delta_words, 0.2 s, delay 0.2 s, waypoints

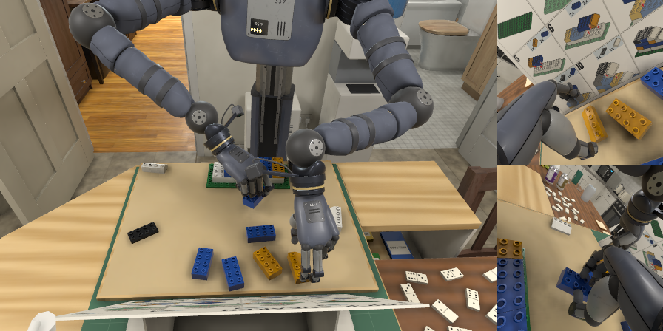R 24 558 549, 16 98 -11, 79 -19 -58, 11, tips 17 28 107, 18 64 108, 6 44 68, -10 41 61, -21 40 56. L 115 559 376, 0 100 0, -18 0 98, 72, tips 15 -3 124, 24 -90 125, 7 -90 125, -10 -40 66, -21 -39 60. Base. Camera 618, 1 65 76, 100 -2 0

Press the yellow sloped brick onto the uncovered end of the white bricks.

R left 10 up 17 away 19 cw 15 close 11t502507497i502492496m500500498r500501498l500500499 L left 1 up 2 away 1 tipaway 0 open 1t500500500i500499500m500500500r500500500l500499499 B500500500
